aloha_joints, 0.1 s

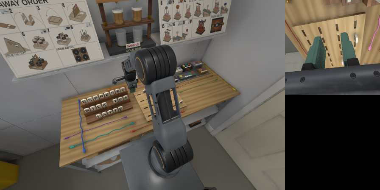R joints -1 29 103 0 48 -90, 518 9 215, 0 0 -100, 100 1 0, 31. Torso joints 543. Base. Camera 10 138 804, 57 -24 -79, -38 -92 0
[-0.019, 0.511, 1.796, 0.001, 0.834, -1.565, 0.33, 0.543, 0.000, 0.000, 0.000]

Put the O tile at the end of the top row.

[-0.019, 0.511, 1.797, 0.001, 0.834, -1.564, 0.64, 0.543, 0.000, 0.000, 0.000]
